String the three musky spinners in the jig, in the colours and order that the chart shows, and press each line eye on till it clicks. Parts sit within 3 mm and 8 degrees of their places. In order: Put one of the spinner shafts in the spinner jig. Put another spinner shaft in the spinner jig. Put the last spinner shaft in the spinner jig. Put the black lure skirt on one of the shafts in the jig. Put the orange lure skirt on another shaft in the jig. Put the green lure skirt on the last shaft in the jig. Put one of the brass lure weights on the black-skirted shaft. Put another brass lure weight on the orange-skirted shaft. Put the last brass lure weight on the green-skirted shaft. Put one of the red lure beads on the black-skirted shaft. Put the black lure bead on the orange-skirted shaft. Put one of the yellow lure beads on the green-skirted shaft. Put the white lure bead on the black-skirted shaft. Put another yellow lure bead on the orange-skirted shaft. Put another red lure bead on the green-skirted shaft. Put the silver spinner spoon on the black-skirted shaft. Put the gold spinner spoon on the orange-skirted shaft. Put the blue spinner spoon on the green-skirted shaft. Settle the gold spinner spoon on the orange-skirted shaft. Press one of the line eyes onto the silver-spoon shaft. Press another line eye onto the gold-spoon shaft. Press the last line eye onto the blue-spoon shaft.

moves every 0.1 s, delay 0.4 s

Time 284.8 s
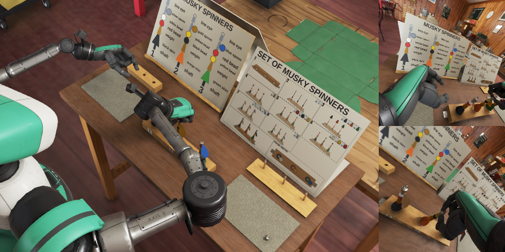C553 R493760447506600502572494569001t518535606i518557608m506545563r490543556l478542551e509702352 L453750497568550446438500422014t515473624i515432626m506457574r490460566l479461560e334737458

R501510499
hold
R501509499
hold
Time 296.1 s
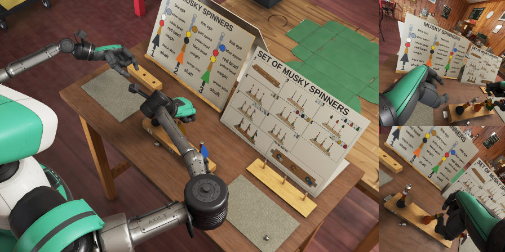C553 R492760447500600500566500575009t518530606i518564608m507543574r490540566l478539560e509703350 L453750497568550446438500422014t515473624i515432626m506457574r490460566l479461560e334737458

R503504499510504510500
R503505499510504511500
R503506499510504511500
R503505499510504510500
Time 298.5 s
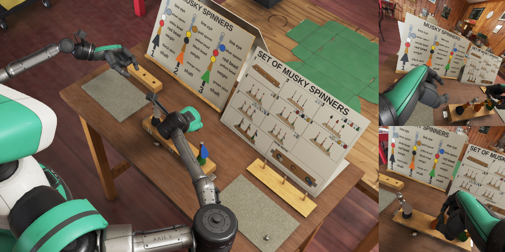C553 R493764448475593528574500568000t518534606i519556607m507544572r490540564l479540558e513711336 L453750497568550446438500422014t515473624i515432626m506457574r490460566l479461560e334737458

hold
Rt500504498m500500497r500501497l500501498
hold
Rm500500497r500501498l500501498
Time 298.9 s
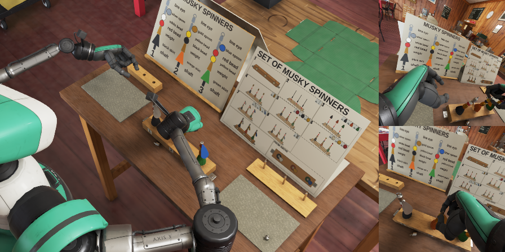C553 R493764448475593528574500568000t518535606i519555607m507544568r490540561l479540555e513711336 L453750497568550446438500422014t515473624i515432626m506457574r490460566l479461560e334737458

hold
Rm500501498r500501498l500501498
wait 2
Rr499502499
hold
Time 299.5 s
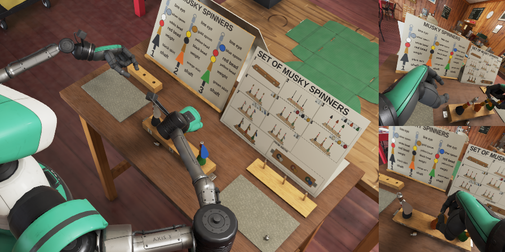C553 R493764448475593528574500568000t518535606i519554607m507544564r490541557l478541552e513711336 L453750497568550446438500422014t515473624i515432626m506457574r490460566l479461560e334737458

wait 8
R499501500500501500500
R498501500500502500500
R497501499500503500500
R497501499500504500500
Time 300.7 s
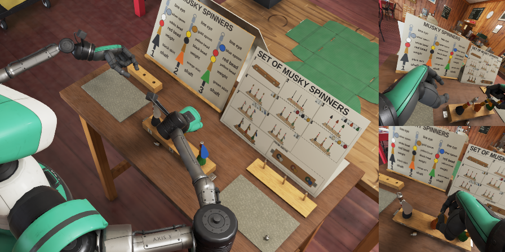C553 R493764448475593527574500568000t518535606i519554607m507545563r489543556l478542551e513711336 L453750497568550446438500422014t515473624i515432626m506457574r490460566l479461560e334737458

R497502499500504500500
R497502500500503500500
hold
hold
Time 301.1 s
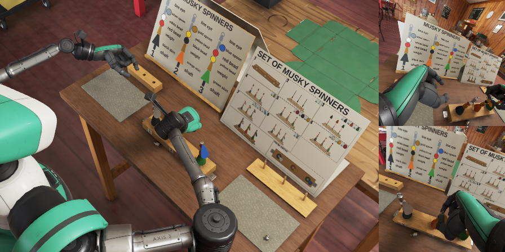C553 R493764448476593528576500565000t518535606i519554607m507545563r489543556l478542551e513711337 L453750497568550446438500422014t515473624i515432626m506457574r490460566l479461560e334737458

hold
hold
hold
R498501501t500503499i500498500
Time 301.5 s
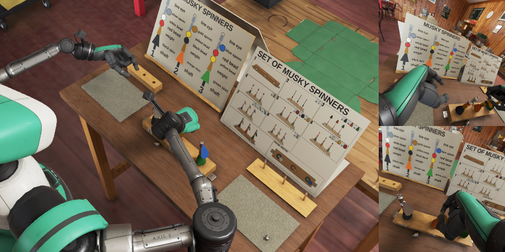C553 R492764448477593529578500562000t518535606i519554607m507545563r489543556l478542551e513711337 L453750497568550446438500422014t515473624i515432626m506457574r490460566l479461560e334737458

Rt500501500i500499500
Rt500499500i500501500
Rt500499500
Rt500498500i500502500
Rt500497500i499503500
Rt500494501i499508501m500500502r500499501l500499501
Rt500495500i499508501m500499506
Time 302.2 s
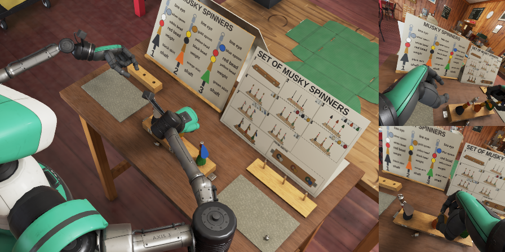C553 R492764448477593529578500562000t518534606i519554607m507545563r489543556l478542551e513711338 L453750497568550446438500422014t515473624i515432626m506457574r490460566l479461560e334737458

Rt500499500m500498507r500498506l501498505
Rm499499507r500499504l501499504
Rm499500505r500498507l501499506
Rm500501504
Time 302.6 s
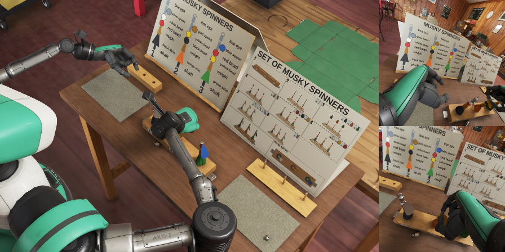C553 R492764448477593529578500562005t517531606i518558606m507545563r489543556l478542551e513711338 L453750497568550446438500422014t515473624i515432626m506457574r490460566l479461560e334737458

Rr500499505l501499504
Rr500500502l500500502
hold
R500499500
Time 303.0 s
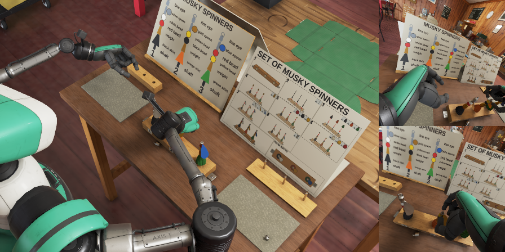C553 R492764448477593529578500563009t517529606i518564607m506543572r490541561l478540556e513711338 L453750497568550446438500422014t515473624i515432626m506457574r490460566l479461560e334737458

R500492500
R500484499
R502477497
R505474493500501500500
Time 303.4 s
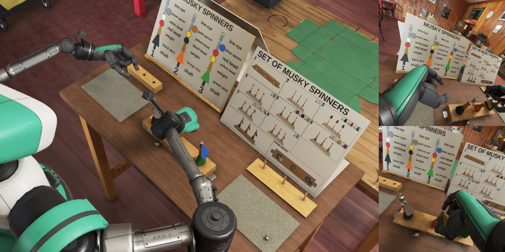C553 R492764448477593529578500563009t518530606i518564607m507544574r490540566l478539560e513711338 L453750497568550446438500422014t515473624i515432626m506457574r490460566l479461560e334737458

R513481484498502500500
R521490475497504499500
R528497466496505498500
R532499461495506497500
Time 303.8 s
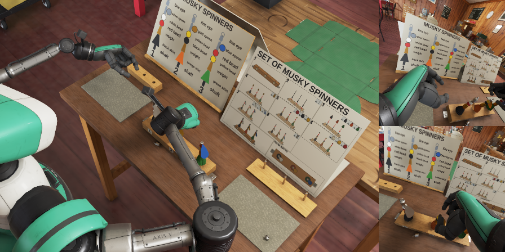C553 R492757447477593529578500562009t518530606i518564607m507544574r490540566l478539560e513709337 L453750497568550446438500422014t515473624i515432626m506457574r490460566l479461560e334737458

R534500458495506497500
R534500458495506498500
R534502458495506498500
R535504459495506498500
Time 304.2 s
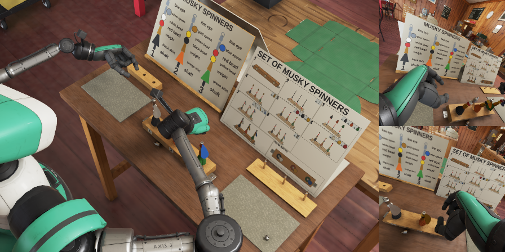C553 R501753436480594527582501558009t518530606i518564607m507544574r490540566l478539560e515706328 L453750497568550446438500422014t515473624i515432626m506457574r490460566l479461560e334737458

R534508459495505498500
R534511459494506498500
R533515460494506497500
R533518461495506497500
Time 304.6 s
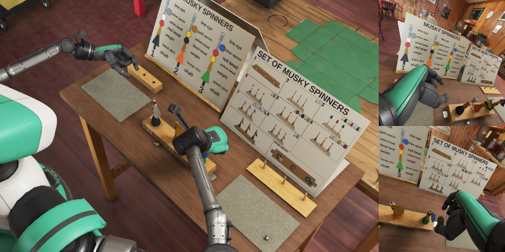C553 R515754418486597522587501550009t518530606i518564607m507544574r490540566l478539560e515705312 L453750497568550446438500422014t515473624i515432626m506457574r490460566l479461560e334737458

R532521462495506497500
R531522462495506498500
R531523462495506498500
R531524462495506497500
